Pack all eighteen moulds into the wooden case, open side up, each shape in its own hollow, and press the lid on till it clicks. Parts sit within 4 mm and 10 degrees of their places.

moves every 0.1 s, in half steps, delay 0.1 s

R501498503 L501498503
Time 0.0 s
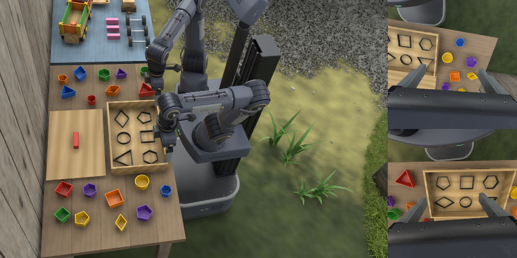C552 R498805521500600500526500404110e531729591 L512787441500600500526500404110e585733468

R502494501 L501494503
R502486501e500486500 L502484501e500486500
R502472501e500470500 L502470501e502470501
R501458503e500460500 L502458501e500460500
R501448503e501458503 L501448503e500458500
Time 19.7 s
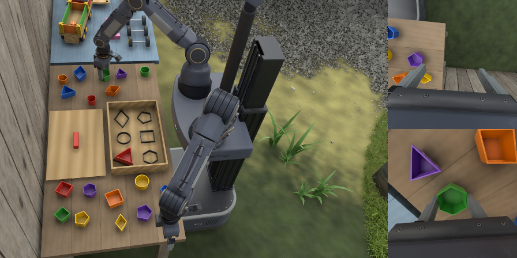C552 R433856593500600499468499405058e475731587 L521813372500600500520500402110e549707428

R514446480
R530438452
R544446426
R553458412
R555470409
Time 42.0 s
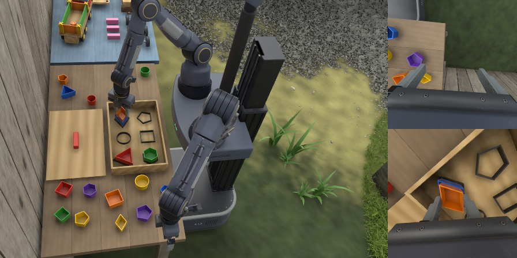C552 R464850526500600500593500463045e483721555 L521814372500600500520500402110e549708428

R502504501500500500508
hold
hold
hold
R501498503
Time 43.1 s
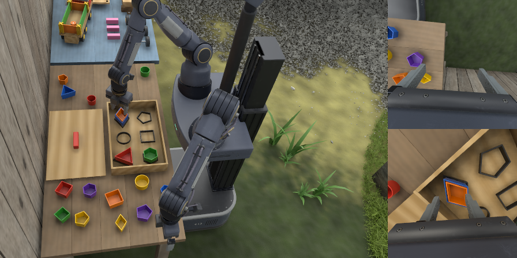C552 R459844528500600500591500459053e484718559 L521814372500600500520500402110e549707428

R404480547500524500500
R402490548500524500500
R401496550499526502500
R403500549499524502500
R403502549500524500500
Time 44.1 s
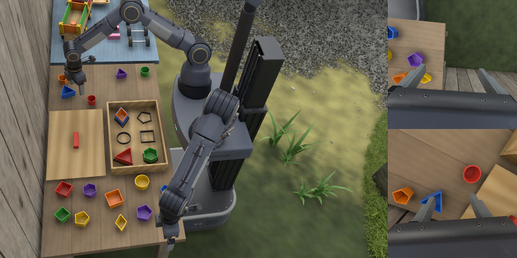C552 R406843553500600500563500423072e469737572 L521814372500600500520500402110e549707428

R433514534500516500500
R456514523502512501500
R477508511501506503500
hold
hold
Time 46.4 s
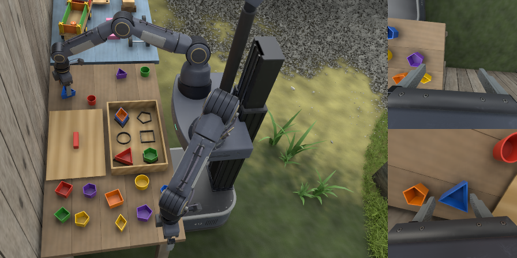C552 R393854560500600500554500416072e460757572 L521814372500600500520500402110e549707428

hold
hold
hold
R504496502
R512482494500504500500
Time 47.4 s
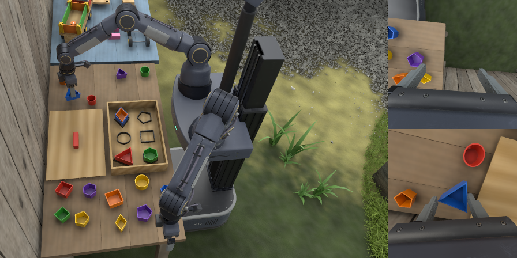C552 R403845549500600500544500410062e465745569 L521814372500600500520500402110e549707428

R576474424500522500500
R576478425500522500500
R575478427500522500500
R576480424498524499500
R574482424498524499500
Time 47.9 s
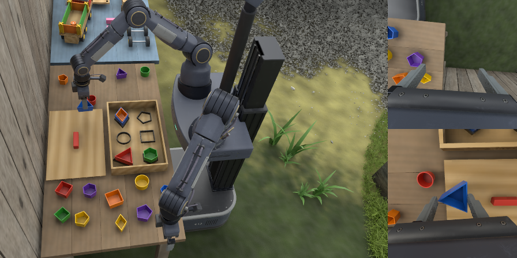C552 R425839526499600500522500402062e477727555 L521814372500600500520500402110e549707428

R574482424501522498500
R576482425501522498500
R576486424500524500500
R576488424498524499500
R576490425498522499500
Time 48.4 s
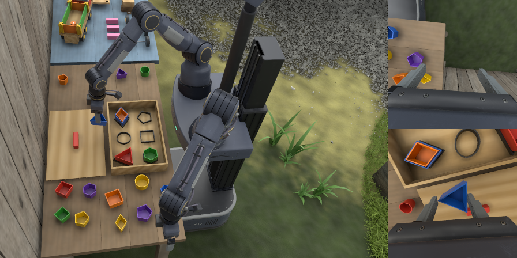C552 R445835505500600500500500400062e488721541 L521814372500600500520500402110e549707428

R576492424498522499500
R576494424500522500500
R576498425500524500500
R576504425500524500500
R571514430498522499500
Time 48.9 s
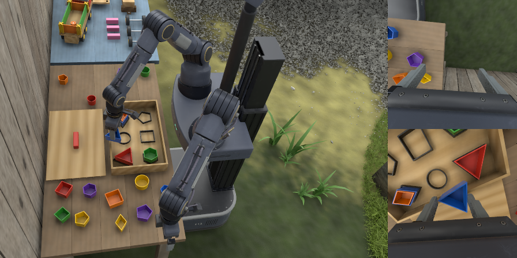C552 R463834486500600500480500402062e498719529 L521814372500600500520500402110e549707428

R564522435498518499500
R544528455500514500500
R525530476500508500500
R510520494
hold
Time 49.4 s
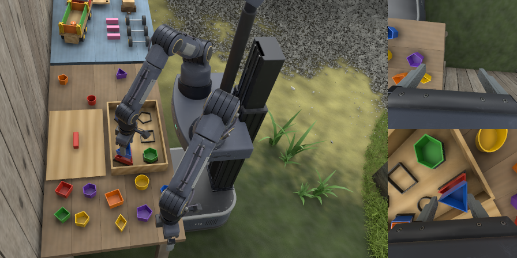C552 R475841473500600500468500405062e506724516 L521814372500600500520500402110e549707428

hold
hold
R502518501
R501536503
R501538503
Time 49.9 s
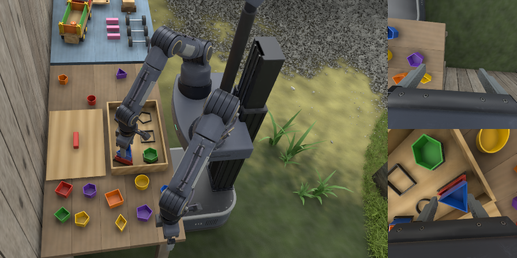C552 R476844473500600500468500405062e506725515 L521814372500600500520500402110e549707428

R499530502
R499518502
R501510503499498502510
R502504501499498502509
hold
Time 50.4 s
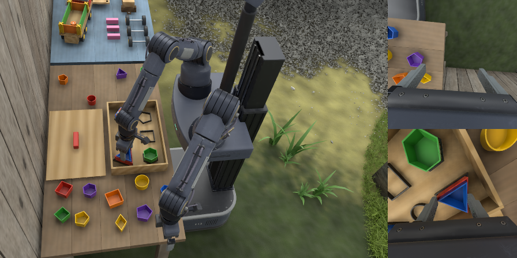C552 R475850473500600500469500405062e504730513 L521814372500600500520500402110e549707428

hold
hold
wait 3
R499480515500498500497
R497462534500496500500
R490462566500490500500
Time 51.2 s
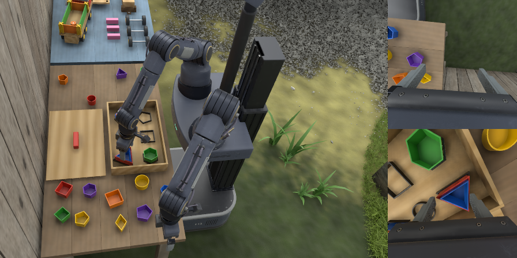C552 R475848475500600500470500405071e504729513 L521814372500600500520500402110e549707428

R483472596500486500500
R480480610500484500500
R481486615500482500500
R483490614501480498500
R482492616501482498500
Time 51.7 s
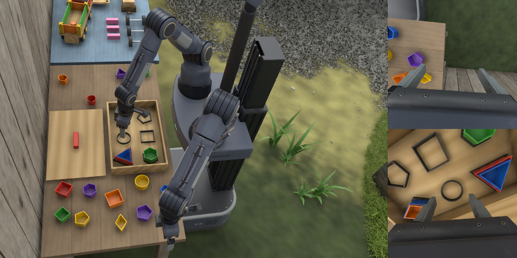C552 R470842504500600500486500401068e498716535 L521814372500600500520500402110e549707428

R482494611500482500500
R482496611500482500500
R480498610502482501500
R479498614502482501500
R482498611500482500500
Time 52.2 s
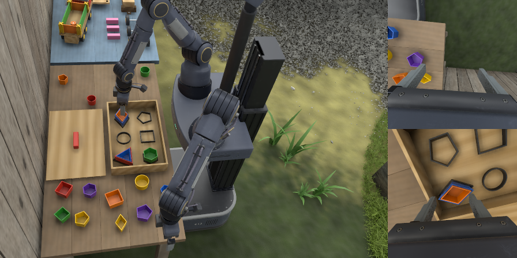C552 R465841531500600500501500400068e493712552 L521814372500600500520500402110e549708427

R481500613500482500500
R481502613500484500500
R481502613502482501500
R481504613502482501500
R480504612500482500500
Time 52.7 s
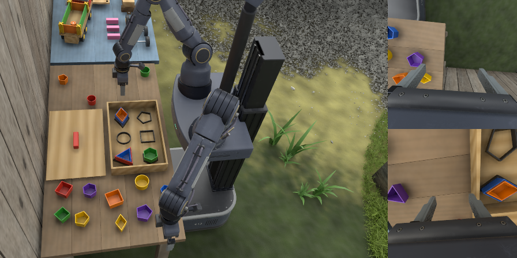C552 R459841564500600500519500402068e491712578 L521814372500600500520500402110e549708427

R481506615500482500500
R480508610502482501500
R482510607502484501500
R482512602500484500500
R487514578500486500500
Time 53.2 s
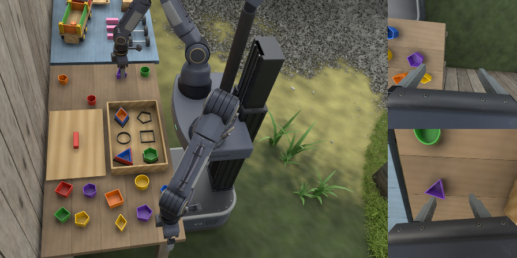C552 R454844591500600500533500406068e491715594 L521814372500600500520500402110e549708427

R493516552500492500500
R497510525
hold
R500498500
hold
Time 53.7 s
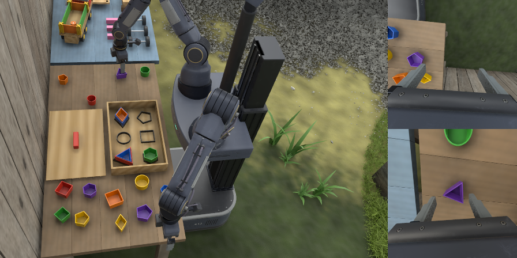C552 R453846600500600499538499408068e491719602 L521813372500600500520500402110e549708427

hold
hold
R503500499
R502500496
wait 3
R502514501500498500500
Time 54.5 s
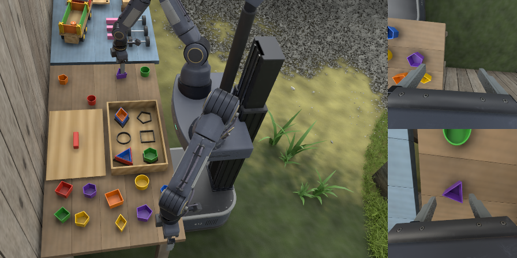C552 R453846600500600500538500408068e491719601 L521813372500600500520500402110e549708427

R502530501
R502532501
R501526503
R504516502
R502508501
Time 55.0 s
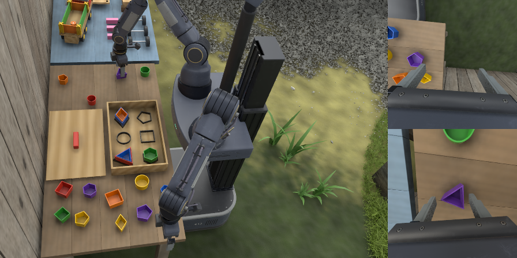C552 R453853600500600500539500408068e486724602 L520813372500600500520500402110e549708427

hold
hold
R502500501500500500479
hold
hold
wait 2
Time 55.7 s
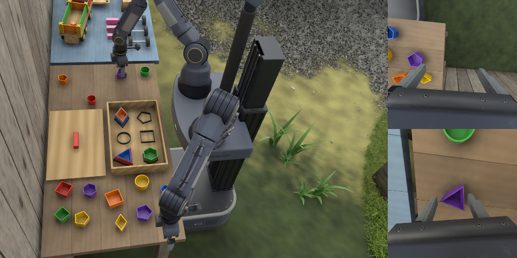C552 R453854600500600500539500408056e486724602 L521813372500600500520500402110e549708427

hold
R503494499
R504472491499502502500
R506450478499504502500
R510444447500508500500
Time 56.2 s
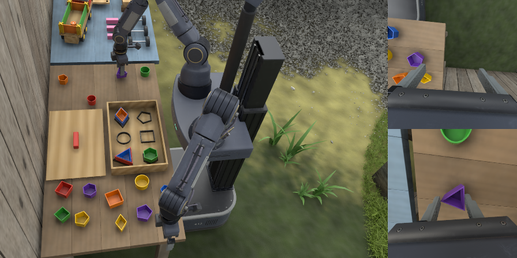C552 R453850599500600499538500408050e487722601 L520813372500600500520500402110e549708427

R516452419501514498500
R519462405500516500500
R519470400500516500500
R520476399500516500500
R521480397500516500500
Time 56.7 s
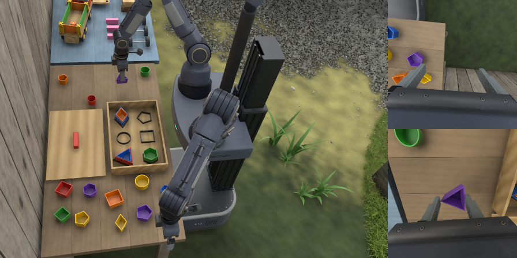C552 R457839575500600500526500403050e493712588 L521813372500600500520500402110e549708427

R521484399500518500500
R520488399498518499500
R521490397498516499500
R520490399500516500500
R521492397500516500500
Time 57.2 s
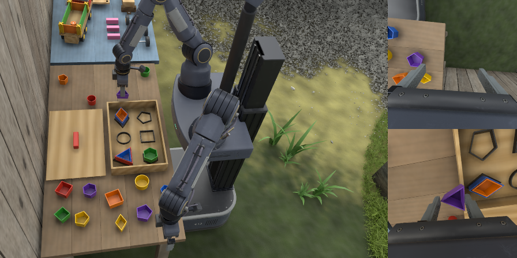C552 R462836547500600500510500401050e495709570 L520814372500600500520500402110e549708428

R520492399497516501500
R519494400497518501500
R521496397500518500500
R520498399500516500500
R520498399498516499500
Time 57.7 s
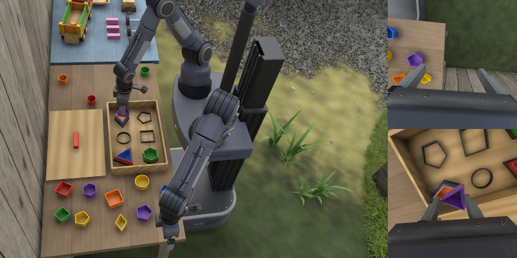C552 R467834519500600501494501400050e498709550 L521814372500600500520500402110e549708428

R520500399498516499500
R521502397498516499500
R521504397499518502500
R521506401499518502500
R520512403497516501500
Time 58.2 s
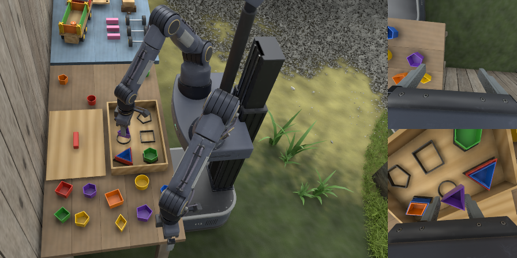C552 R472835490500600501478500402050e503715531 L521814372500600500520500402110e549707428

R517516413498514499500
R512520433500510500500
R508520460499506502500
R503512484
R502502496
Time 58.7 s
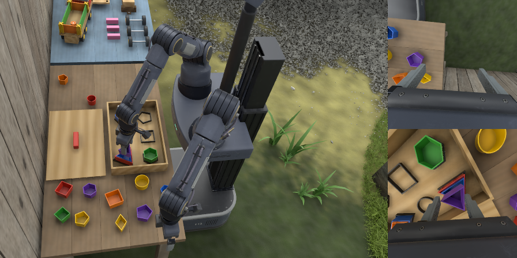C552 R476840472500600500468500405050e507724517 L521814372500600500520500402110e549707428

R501498503498500499500
hold
R501502503
R501518503
R501534503
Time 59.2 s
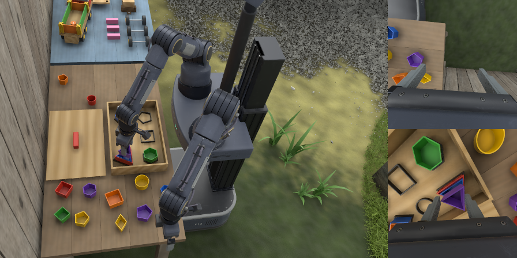C552 R476842472500600500468500405050e506725516 L521814372500600500520500402110e549707428

R500536504
R500530504
R501520503
R502510501500500500509
hold
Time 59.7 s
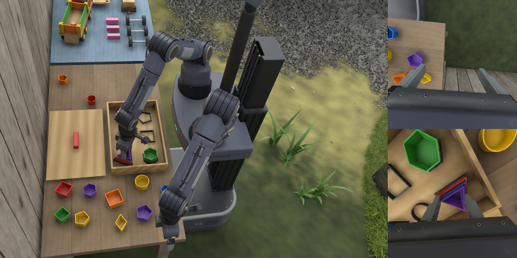C552 R475849472500600500468500405050e504729513 L521814372500600500520500402110e549707428

hold
hold
hold
hold
hold
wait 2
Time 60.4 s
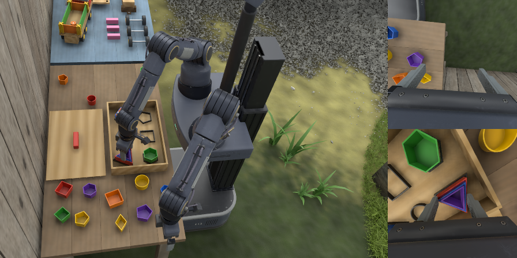C552 R476849472500600500468500405059e504730513 L521814372500600500520500402110e549707428

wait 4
R500498504
hold
R501500503
hold
R503496504 L500500504499500502471
R500478513 L490512522499496502500
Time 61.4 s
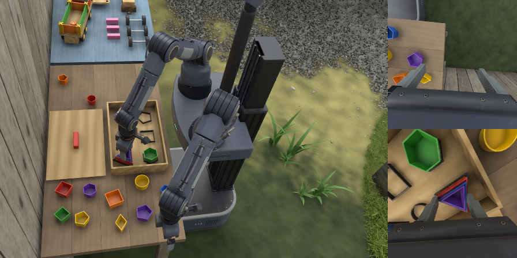C552 R475849472500600500468500405059e504729513 L521814372500600500520500402110e549707428

R500462529 L480528541500490500500
R498460559 L470542559500486500500
R500466589 L464550567500486500500
R499472604 L461554572500484500500
R499476604 L462554570500484500500
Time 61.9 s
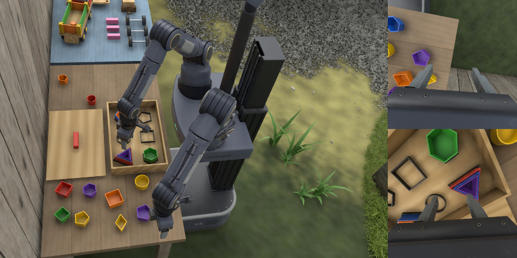C552 R475842484500600500468500405059e504720522 L514823383500600500528500404081e546708428

R497478607 L462558570500484500500
R498482610 L463558569500484500500
R499484608500498500500 L464558565499486502500
R499484608 L469556556499488502500
R499486608 L478546541500490500500
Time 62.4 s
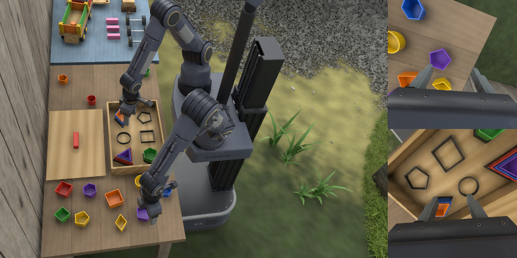C552 R474836515500600499469499405059e503708545 L503840402500600500543500410081e530713428

R498486610 L488534525
R497486609e498482579 L495516511
R497488607e500486578 L500502504
R498490610e506488576
R499490608e512492572
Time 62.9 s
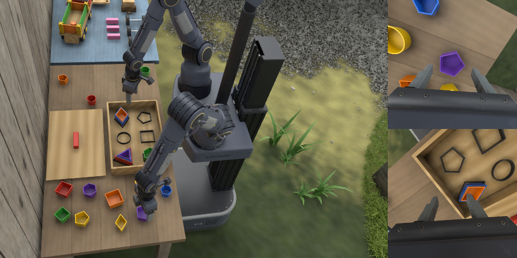C552 R474833545500600499469499405059e503703566 L500846407500600500546500411081e525716428

R497490607e515494571
R497492607e516496568
R498492606e519498562
R499492608503498499500e521500559
R498494606e519502553
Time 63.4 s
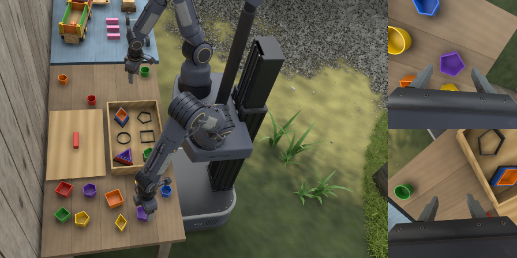C552 R473831571500600499469499405059e508702582 L500846407500600500546500411081e525716428

R498494606e515504547
R497494609e513504542
R497496607e507506537
R499500604e501510531
R499504595
